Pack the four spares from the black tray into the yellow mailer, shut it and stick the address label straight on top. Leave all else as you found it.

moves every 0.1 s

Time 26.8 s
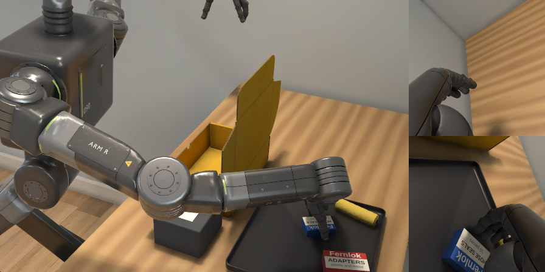C531 R568683464526597503490500600067t515506624i521588626m504587625r487588621l472590609e486636429 L518614615500600500402500521096t515512623i521394624m504394625r487393622l472396602e428593649

hold
hold
Rt500505500i500496500m500495500r500495500l500496500
hold
Rt500505500i500496500m500495500r500495500l500496500
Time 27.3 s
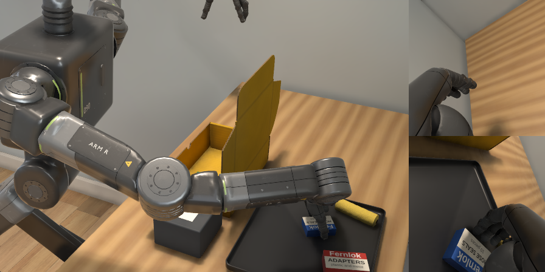C531 R568683464526597503490500600059t515510624i521584626m504583625r487584621l472586609e486636429 L518614615500600500402500521096t515512623i521394624m504394625r487393622l472396602e428593649

Rt500504500i500495500m500495500r500495500l500496500
Rt500504500m500495500r500495500l500495500
Rt500504500i500495500m500495500r500495500l500495500
Rt500504500i500495500m500495500r500495500l500496500
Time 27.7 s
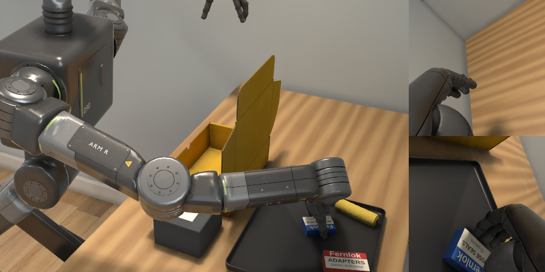C531 R568683464526597503490500600049t515515624i521579626m504577625r487578621l472580609e486636429 L518614615500600500402500521096t515512623i521394624m504394625r487393622l472396602e428593649

Rt500504500i500495500m500495500r500495500l500495500
Rt500504500i500495500m500495500r500495500l500495500
Rt500504500i500494500m500495500r500495500l500495500
Rt500499500i500494500m500500499r500495500l500495500
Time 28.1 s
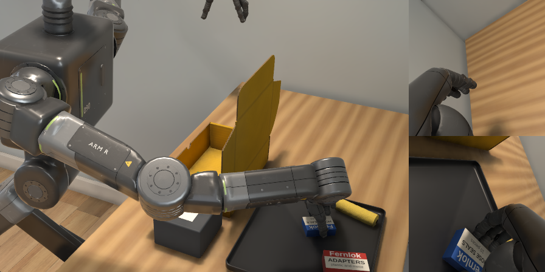C531 R568683464526597503490500600042t515516625i521573626m504573626r487571621l472574609e486636429 L518614615500600500402500521096t515512623i521394624m504394625r487393622l472396602e428593649

Rt500503499i500499499m500499499r500496500l500496500
Rt500510498i500497499m500498499
Rt501517498i500495499m500496500
Rt500516498i500493499m500496499
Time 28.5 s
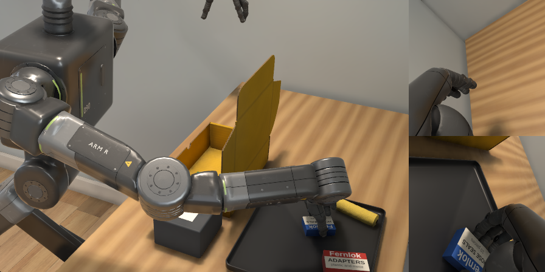C531 R568683464526597503490500600040t516518624i521574625m504573625r487570622l472571609e486636429 L518614615500600500402500521096t515512623i521394624m504394625r487393622l472396602e428593649

Ri500492499m500495499r500498499l500499500
Rr500497499
hold
Rr501499500
hold
R499491499
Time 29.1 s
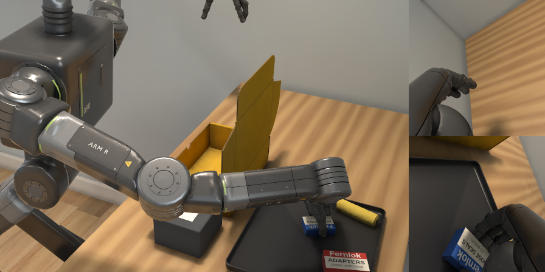C531 R568683464526597503490500600040t516518624i521573626m504573625r488569621l472570609e486636429 L518614615500600500402500521096t515512623i521394624m504394625r487393622l472396602e428593649

R499479499
R496464498
R490454496
R479456491502504503500
